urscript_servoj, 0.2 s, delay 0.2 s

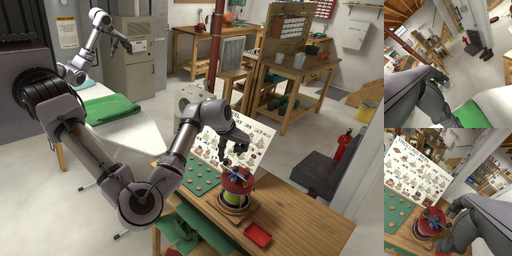R joints 10 62 119 50 -81 30, 494 -469 293, 0 -1 -100, 100 -9 0, 59, tips 15 10 125, 24 84 125, 5 84 125, -11 40 66, -27 38 59. L joints 53 27 97 28 -112 3, 593 425 416, 0 0 -100, -100 0 0, 96, tips 15 12 123, 26 -105 124, 5 -106 125, -16 -106 122, -40 -102 103. Torso joints 804. Base. Camera -107 -871 805, 61 61 -51, 73 -68 7
servoj([0.1724, 1.0744, 2.0786, 0.8676, -1.4053, 0.5266]) # right
rq_move(98) # right
set_thumb([0.015, 0.010, 0.125]) # right
set_index([0.024, 0.084, 0.125]) # right
set_middle([0.005, 0.084, 0.125]) # right
set_ring([-0.011, 0.040, 0.066]) # right
set_little([-0.027, 0.038, 0.059]) # right
servoj([0.9240, 0.4742, 1.6880, 0.4940, -1.9530, 0.0584]) # left
rq_move(0) # left
set_thumb([0.015, 0.012, 0.123]) # left
set_index([0.026, -0.105, 0.124]) # left
set_middle([0.005, -0.106, 0.125]) # left
set_ring([-0.016, -0.106, 0.122]) # left
set_little([-0.040, -0.102, 0.103]) # left
set_torso([0.804])
set_base([0.000, 0.000, 0.0000])

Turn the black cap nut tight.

servoj([0.1369, 1.1401, 2.0959, 0.9092, -1.3576, 0.5692]) # right
rq_move(96) # right
set_thumb([0.015, 0.009, 0.124]) # right
servoj([0.9237, 0.4735, 1.6885, 0.4923, -1.9530, 0.0576]) # left
set_base([0.000, 0.000, 0.0001])
